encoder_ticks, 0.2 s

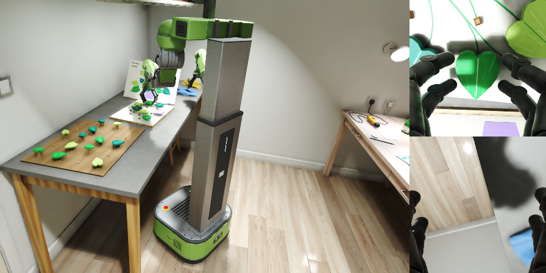R joints 35 -20 85 51 113 156 64, 410 -430 135, 0 1 -100, 97 24 0, 126, tips 18 -74 147, 18 74 147, -18 74 147, -18 -74 147. L joints -30 39 19 41 138 122 18, 581 -90 53, 0 0 -100, 86 51 0, 53, tips 18 34 146, 18 -34 147, -18 -34 146, -18 34 146. Torso joints 698. Base. Camera -816 1071 714, 53 -72 -45, -77 -63 10
2451,1825,3011,2626,3335,3826,2775,126,18,-74,147,18,74,147,-18,74,147,-18,-74,147,1708,2493,2262,2513,3615,3440,2258,53,18,34,146,18,-34,147,-18,-34,146,-18,34,146,698,0,0,2048

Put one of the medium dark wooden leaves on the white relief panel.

2450,1823,3012,2627,3334,3826,2775,126,18,-74,147,18,74,147,-18,74,147,-18,-74,147,1729,2424,2340,2556,3562,3525,2209,54,18,35,146,18,-35,147,-18,-34,146,-18,34,146,698,0,0,2048
